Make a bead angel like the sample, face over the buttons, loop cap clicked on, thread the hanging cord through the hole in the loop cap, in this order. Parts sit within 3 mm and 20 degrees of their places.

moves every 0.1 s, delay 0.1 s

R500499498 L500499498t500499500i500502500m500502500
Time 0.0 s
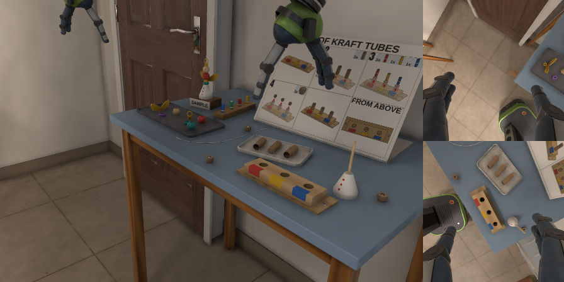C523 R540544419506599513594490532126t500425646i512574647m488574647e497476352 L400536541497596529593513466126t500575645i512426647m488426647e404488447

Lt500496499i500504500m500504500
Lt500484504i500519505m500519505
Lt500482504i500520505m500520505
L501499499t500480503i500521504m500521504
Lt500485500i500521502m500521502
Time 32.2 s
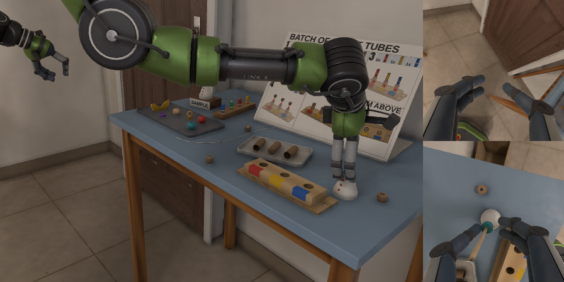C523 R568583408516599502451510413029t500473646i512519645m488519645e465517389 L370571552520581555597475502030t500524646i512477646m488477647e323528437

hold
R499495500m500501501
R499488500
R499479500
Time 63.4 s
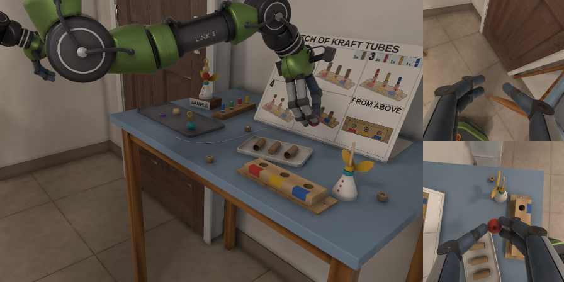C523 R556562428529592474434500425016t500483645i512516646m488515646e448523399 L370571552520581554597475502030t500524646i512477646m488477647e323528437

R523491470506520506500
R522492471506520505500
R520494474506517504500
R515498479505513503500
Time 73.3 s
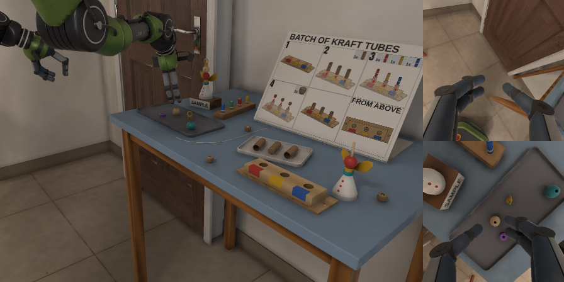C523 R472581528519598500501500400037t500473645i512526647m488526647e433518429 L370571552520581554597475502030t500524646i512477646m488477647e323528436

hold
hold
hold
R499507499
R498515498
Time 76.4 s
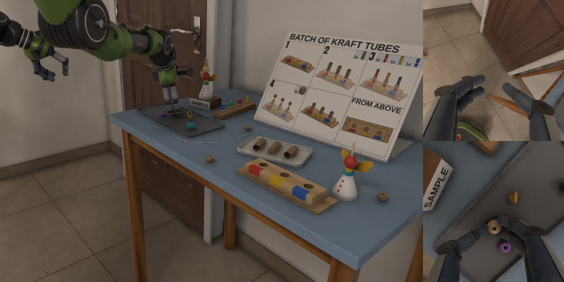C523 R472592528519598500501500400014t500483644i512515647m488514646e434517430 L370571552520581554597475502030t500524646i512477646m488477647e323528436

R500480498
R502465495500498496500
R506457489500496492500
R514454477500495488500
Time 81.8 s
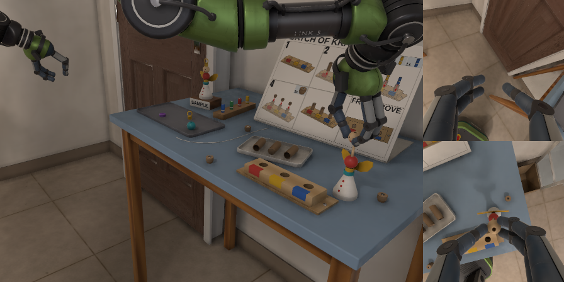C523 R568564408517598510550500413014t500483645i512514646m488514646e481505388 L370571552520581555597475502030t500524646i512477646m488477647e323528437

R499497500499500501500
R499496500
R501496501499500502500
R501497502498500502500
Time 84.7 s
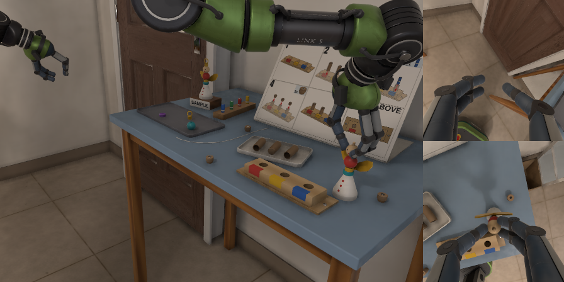C523 R569571409514599507550499413014t500483645i512515646m488514646e484503389 L370571552520581555597475502030t500524646i512477646m488477647e323528437

Rt500499500i500501500m500501500
Rt500498500i500502500m500502500
Rt500497500i500503500m500503500
Rt500496500i500504500m500504500
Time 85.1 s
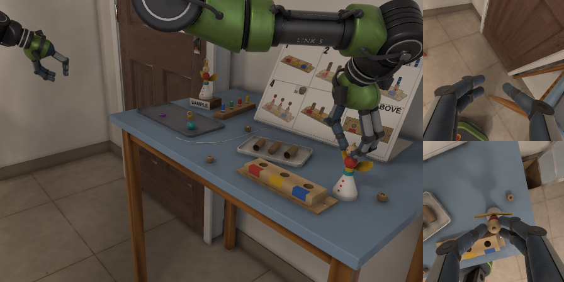C523 R569571409514599507550499413019t500480645i512517647m488516647e484503389 L370571552520581555597475502030t500524646i512477646m488477647e323528437

Rt500492500i500509500m500509500
Rt500494500
Rm500506500
hold
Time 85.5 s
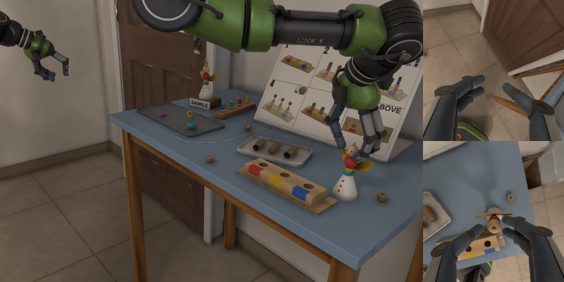C523 R569571409514599507550499413033t500474645i512525647m488524647e484503389 L370571552520581555597475502030t500524646i512477646m488477647e323528437

hold
Rm500501500
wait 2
R499498500
R499491500
R499483500
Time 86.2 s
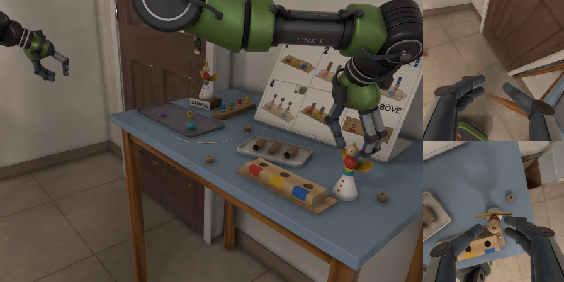C523 R569570409514599507550499413035t500473645i512526647m488526647e484503389 L370571552520581555597475502030t500524646i512477646m488477647e323528437

R498476500
R498475500
R498481500
hold
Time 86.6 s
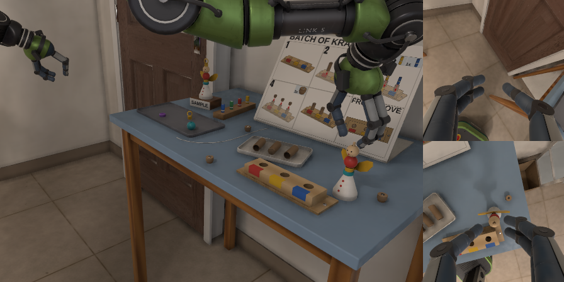C523 R569563409515599507550499413036t500473645i512526647m488526647e483504389 L370571552520581555597475502030t500524646i512477646m488477647e323528437

hold
hold
R491499493502501498500t500503500i500495500m500496500
R481499487503502495500t500504500m500495500
R464501485505504492500t500504500i500495500m500495500
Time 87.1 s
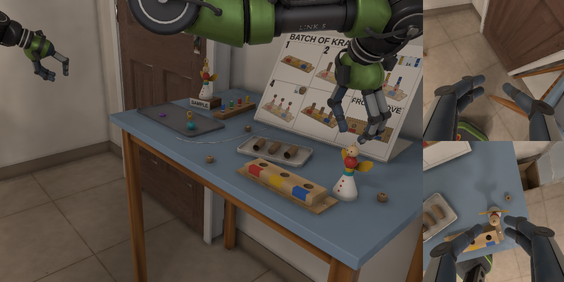C523 R569562409515599508549499413034t500474645i512525647m488525647e482505389 L370571552520581555597475502030t500524646i512477646m488477647e323528437

R452501492505505489500t500504500i500495500m500495500
R447503510506507488500t500504500i500495500m500495500
R449504529506507487500t500504500m500496500
R455505545506507488500t500501500i500499500m500499500
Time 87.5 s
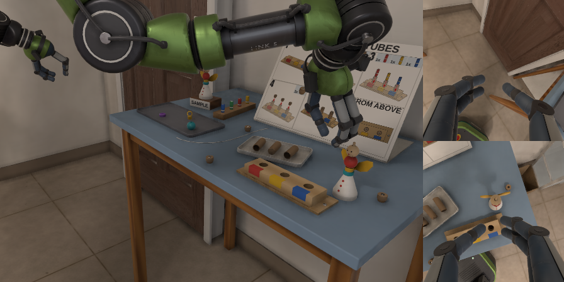C523 R555562406527595512544499410023t500479645i512519647m488519647e461519387 L370570551520581555597475502030t500524646i512477646m488477647e323528437

R460505552505507488500t500504499i500496499m500496499
R464505555505507489500t500501500i500499500m500499500
R464505555504507490500t500503499i500496499m500497499
R465505555504507491500t500500501i500501500m500501500
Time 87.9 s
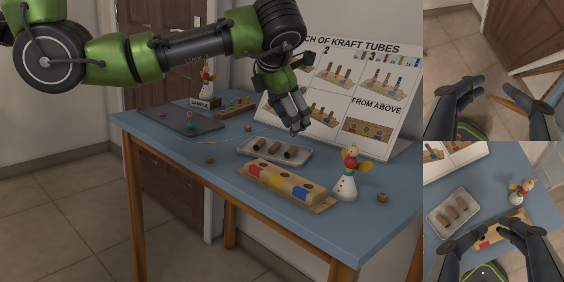C523 R540564424542590515536499407016t500482645i512516646m488516646e438527390 L370571552520581554597475502030t500524646i512477646m488477647e323528437

R464505555503507492500
R465505555503507494500
R465505555502507495500
R466505556502507497500
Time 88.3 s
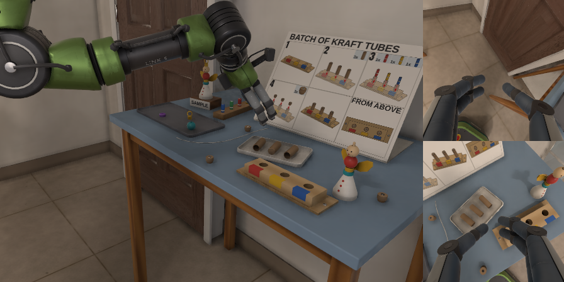C523 R528566443552585513527499404017t500482645i512516646m488516646e423529389 L370571552520581555597475502030t500524646i512477646m488477647e323528437

R466505556501507499500
R466505556501507501500
R466505555501507502500
R467504555501507504500
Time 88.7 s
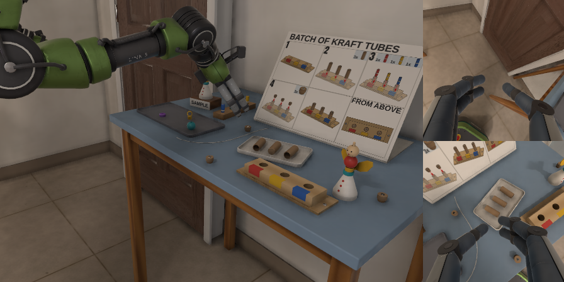C523 R516568463554583509517499402017t500482646i512516646m488517646e420529389 L370571552520581554597475502030t500524646i512477646m488477647e323528437

R467504555500507506500
R467504556500507508500
R467504556500507509500
R467504555500507510500
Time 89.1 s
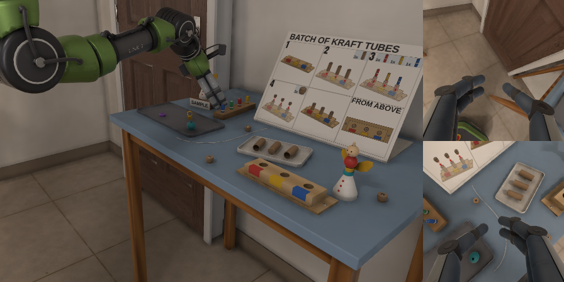C523 R504570483550587504508499400017t500482646i512516646m488517646e425528395 L370571552520581555597475502030t500524646i512477646m488477647e323528437

R467504554501507511500
R468505552501507511500
R471506549501507511500
R475509543501506510500
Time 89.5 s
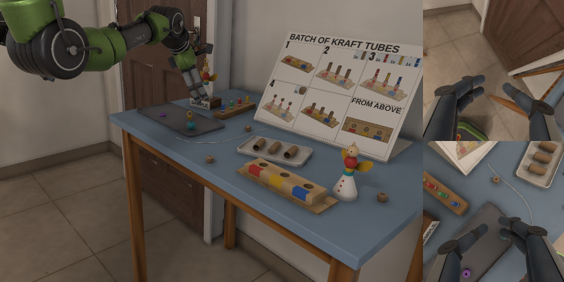C523 R492572503539592500499500400017t500482646i512516646m488517646e430526409 L370571552520581554597475502030t500524646i512477646m488477647e323528437

R480512534501504509500
R486515522501503506500
R492515512
R496511505
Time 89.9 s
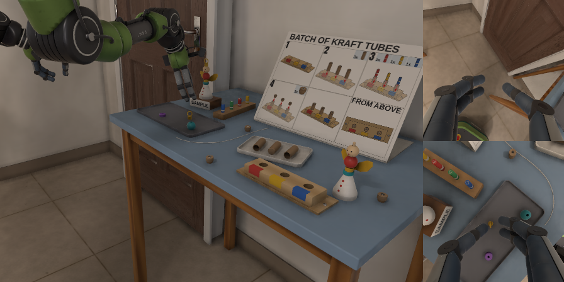C523 R484577516528596498493500400017t500482646i512516646m488517646e433522420 L370571552520581554597475502030t500524646i512477646m488477647e323528436

hold
hold
hold
hold
hold
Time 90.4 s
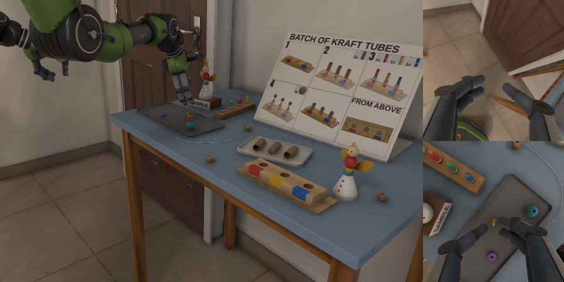C523 R483580518528596498493500400017t500482646i512516646m488517646e433521422 L370571552520581554597475502030t500524646i512477646m488477647e323528436

R501499498
hold
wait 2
R500508499
R500516499
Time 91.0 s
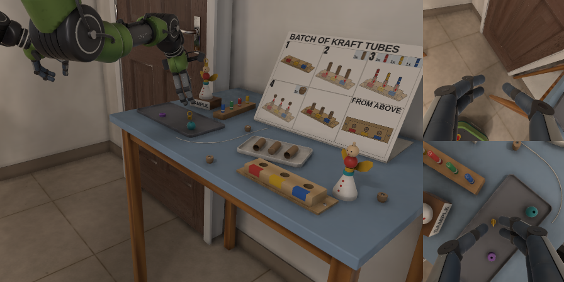C523 R483580518528596498493500400017t500482646i512516646m488517646e433521421 L370571552520581554597475502030t500524646i512477646m488477647e323528436

R500523499500499501500
R500523500
R500520500
R500515499
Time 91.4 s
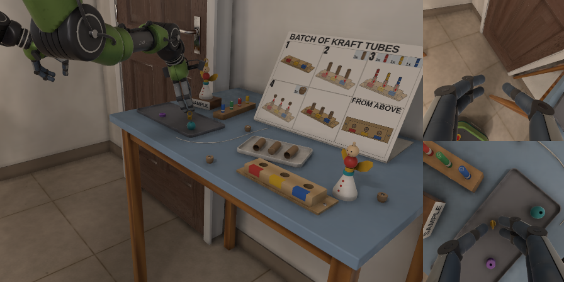C523 R483587518527596498493500400017t500482646i512517646m488517646e434521422 L370571552520581554597475502030t500524646i512477646m488477647e323528436

R500508499
hold
hold
hold
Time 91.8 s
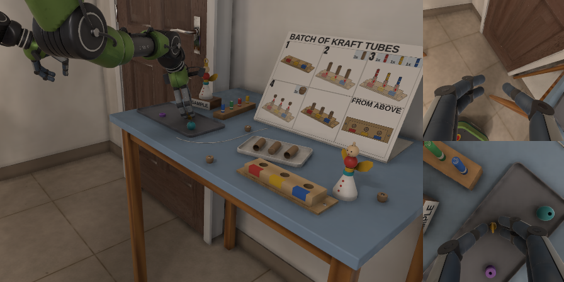C523 R483591518527596498493500400017t500482646i512517646m488517646e434521423 L370571552520581554597475502030t500524646i512477646m488477647e323528436

R499500499t500505500i500495500m500496500
hold
Rt500505500m500496500
Rt500505500i500495500m500496500
Rt500505500i500495500m500496500
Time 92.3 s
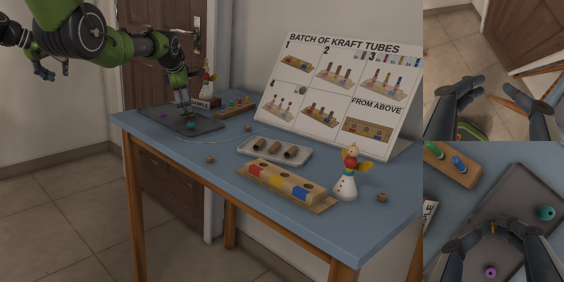C523 R483591518527596498493500400008t500487646i512512646m488513646e434521423 L370571552520581554597475502030t500524646i512477646m488477647e323528436

Rt500505500i500495500m500496500
Rt500505500i500495500m500496500
Ri500496500m500496500
Rt500501499i500500499m500495500
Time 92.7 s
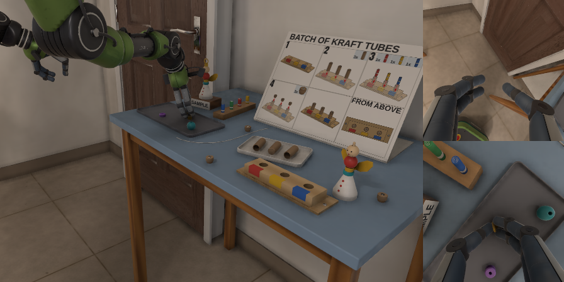C523 R483591518527596498493500400000t500492646i512508647m488509647e434521423 L370571552520581554597475502030t500524646i512477646m488477647e323528436

Rt500503498i500497498m500499499
Rt500507497i500495498m500497498
Rt500508497i500494498
R500499499
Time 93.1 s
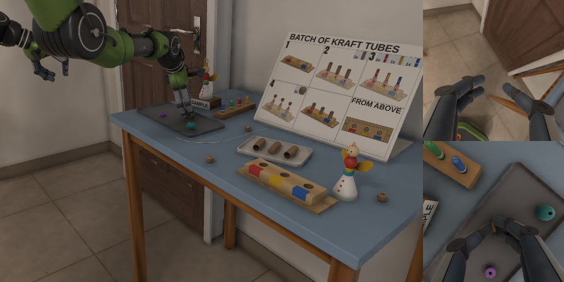C523 R483591518527596498493500400000t500494645i512507647m488508646e434521423 L370571552520581554597475502030t500524646i512477646m488477647e323528436

Rm500496499
hold
Rt500505498m500496498
hold
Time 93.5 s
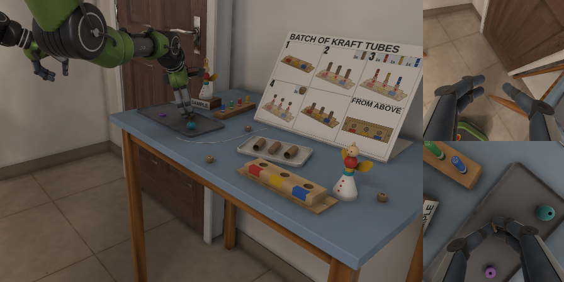C523 R483591518527596498493500400000t500494645i512507647m488508647e434521423 L370571552520581554597475502030t500524646i512477646m488477647e323528436

hold
R501491497
R504483493500501499500
R512476483500504496500
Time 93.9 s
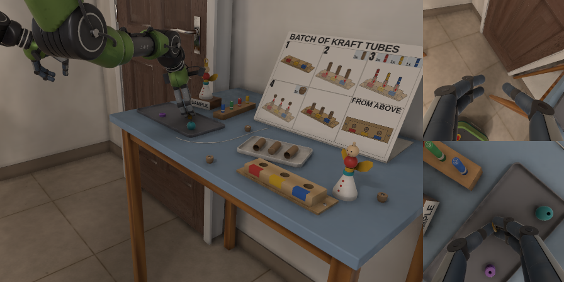C523 R483590518527596498493500400000t500494645i512507647m488508646e434521423 L370571552520581554597475502030t500524646i512477646m488477647e323528436

R521475472499508492500
R529478461498511489500
R534481455498513488500t500506497i500493497
R537485451497514488500t500507497m500495498
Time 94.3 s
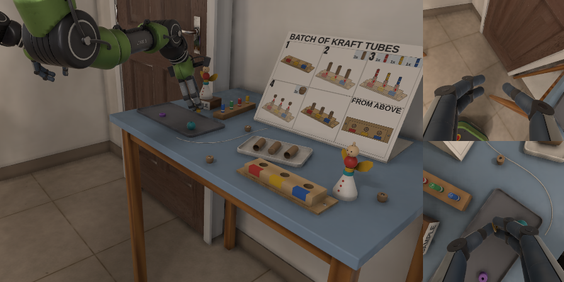C523 R491581507536593494484500401000t500494645i512507647m488508646e432523416 L370571552520581554597475502030t500524646i512477646m488477647e323528436

R538487450497514488500t500508496i500492497
R539488450497514489500
R539488450497513491500
R539487450497513492500t500507497m500495498
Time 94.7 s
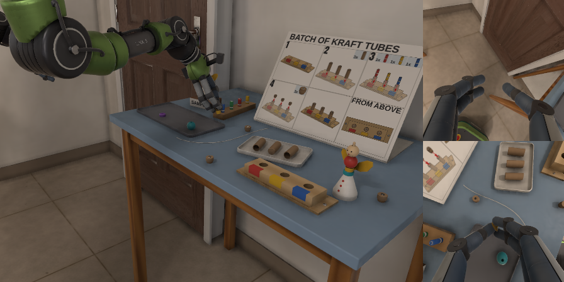C523 R507576488547587483465501406000t500496644i512507647m488505645e430526406 L370571552520581554597475502030t500524646i512477646m488477647e323528437

R539487449496514494500
R539487449497514495500
R539487450498514497500
R539487450499513499500
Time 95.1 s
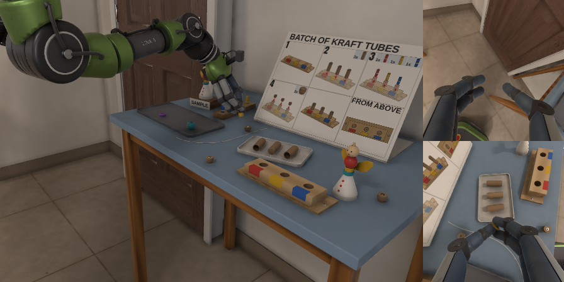C523 R520572472548584474452500412000t500496644i512507647m488505645e431527403 L370571552520581554597475502030t500524646i512477646m488477647e323528437

R539487450500513501500
R540486450502513502500t500502499i500494497m500499500
R540487449503514503500m500500501
R540486449504514504500t500501500i500495498m500501500
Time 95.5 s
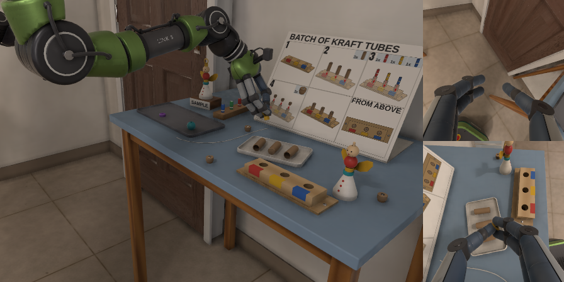C523 R536567452541585467437500423000t500495645i512506646m488505645e436526402 L370571552520581554597475502030t500524646i512477646m488477647e323528437

R540486449505514505500
R540486449506513506500
R539487449507513507500i500496498
R538487450508513507500
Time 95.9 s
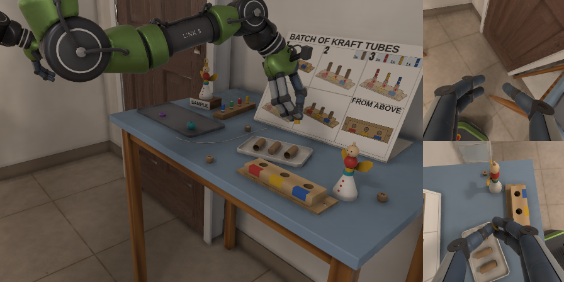C523 R549563436530589467426500433000t500495645i512506647m488506645e442525401 L370571552520581554597475502030t500524646i512477646m488477647e323528437

R536487453509512507500
R532489459508511506500
R527492465507509504500
R520497473505507503500
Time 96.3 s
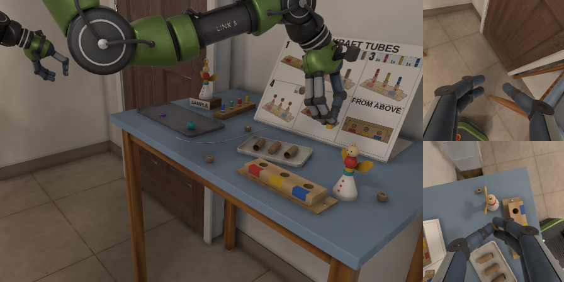C523 R562560420518595473417500445000t500495645i512507646m488506645e454521400 L370571552520581555597475502030t500524646i512477646m488477647e323528437

R513500480504505502500
R507500489
R502500495
hold
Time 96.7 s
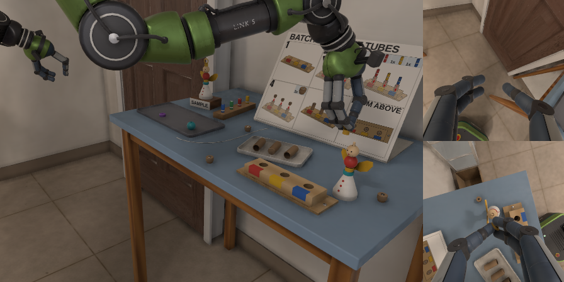C523 R567560414514596476414500450000t500495645i512507646m488506645e461519398 L370571552520581555597475502030t500524646i512477646m488477647e323528437

hold
hold
hold
R498498500
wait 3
R502500496504500498500
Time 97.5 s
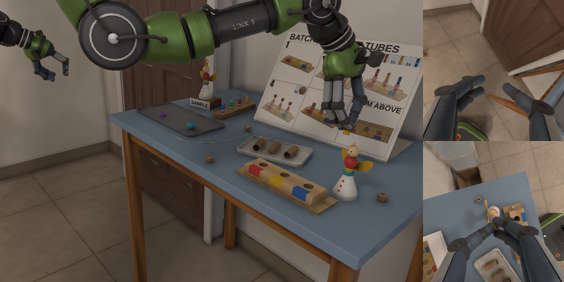C523 R567560414514596476414500449000t500495645i512507646m488506645e460519398 L370571552520581555597475502030t500524646i512477646m488477647e323528437

R506501492507500496500
R507503490507500495500
R506505491505500496500
R503507494503500498500
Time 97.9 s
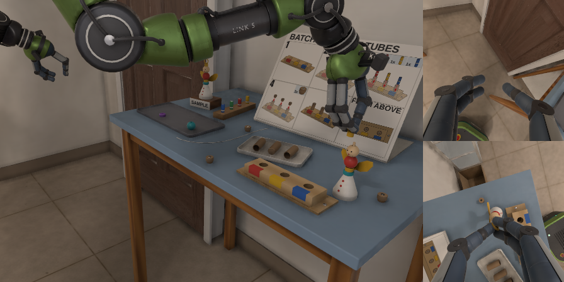C523 R569560412517597482414506450000t500495645i512507646m488506645e460519396 L370571552520581554597475502030t500524646i512477646m488477647e323528437

R501507498
hold
R499501500
hold
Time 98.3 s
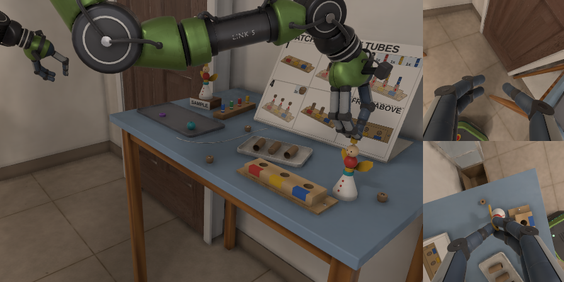C523 R570563411519597484414509450000t500495645i512507646m488506645e459519395 L370571552520581555597475502030t500524646i512477646m488477647e323528437

hold
hold
R499501500
R499502500
hold
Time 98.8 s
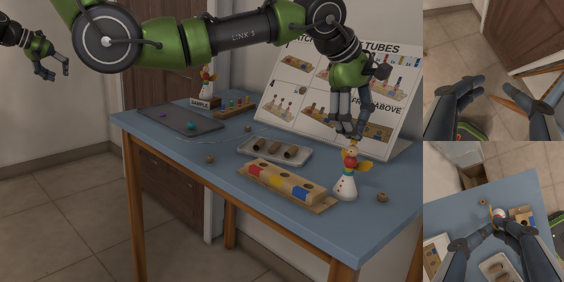C523 R570563411519597485414509450000t500495645i512507646m488506645e459519395 L370571552520581555597475502030t500524646i512477646m488477647e323528437

hold
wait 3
Rt500501500i500498499
Rt500500501i500499500
Rt500498500i500502500m500502500
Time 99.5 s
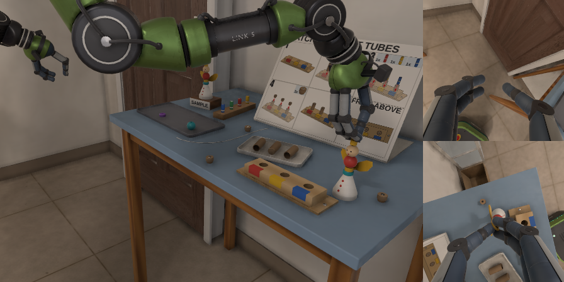C523 R570564411519597485414509450000t500494645i512507646m488506645e459519395 L370571552520581555597475502030t500524646i512477646m488477647e323528437

Rt500497500i500503500m500503500
Rt500496499i500504499m500505500
Rt500490500i500508500m500509501
Rt500489500i500509500m500510501
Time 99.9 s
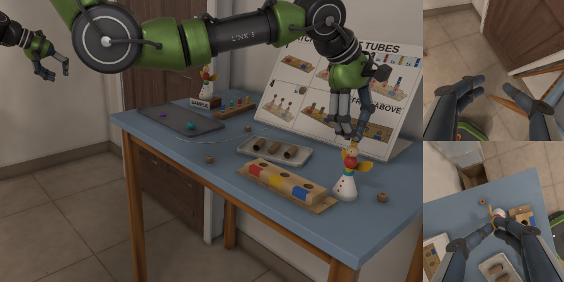C523 R570564411519597485414509450000t500492645i512509646m488508645e459519395 L370571552520581555597475502030t500524646i512477646m488477647e323528437

Rm500507501
hold
hold
hold
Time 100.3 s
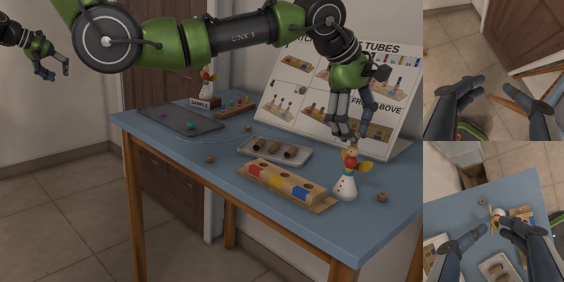C523 R570564411519597485414509450020t500481645i512518646m488517646e459519395 L370571552520581555597475502030t500524646i512477646m488477647e323528437

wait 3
R499499499500496500500
R498499499498489500500
R498499498497482500500
R498499497497479500500m500501500
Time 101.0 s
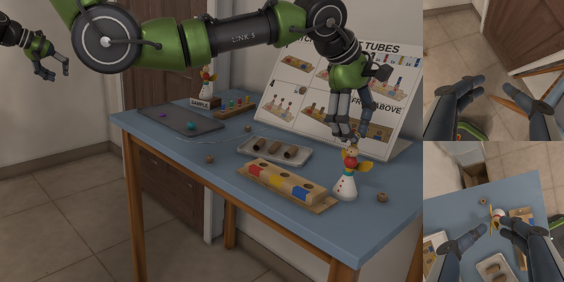C523 R570564411520597485418508443020t500481645i512518646m488517646e459520395 L370571552520581555597475502030t500524646i512477646m488477647e323528437

R498498497497478500500
R498498498497478501500
R498498498497478501500
R498499498497479501500
